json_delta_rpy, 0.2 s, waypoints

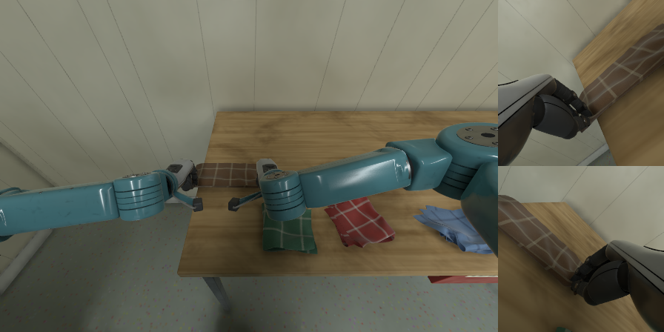R 540 -40 819, 26 0 -97, 97 0 26, 0, tips 17 48 121, 22 57 125, 4 53 123. L 540 166 819, 26 0 -97, -97 0 -26, 0, tips 15 -48 122, 22 -55 125, 3 -53 123. Base. Head 0 45. Camera 211 0 1226, 71 0 -71, 0 -100 0

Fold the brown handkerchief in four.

{"right": {"position": {"x": -2.0, "y": 0.0, "z": 1.0}, "thumb": {"thumb_x": -1.0, "thumb_y": -1.0, "thumb_z": 0.0}, "index": {"index_x": -2.0, "index_y": -6.0, "index_z": -2.0}, "middle": {"middle_x": 0.0, "middle_y": 2.0, "middle_z": 1.0}}, "left": {"position": {"x": -2.0, "y": 0.0, "z": 1.0}, "thumb": {"thumb_x": 1.0, "thumb_y": 0.0, "thumb_z": -1.0}, "index": {"index_x": -1.0, "index_y": 4.0, "index_z": -2.0}, "middle": {"middle_x": 1.0, "middle_y": -2.0, "middle_z": 0.0}}, "base": {"forward": 0.0, "left": -0.2, "turn_left": 0.0}}
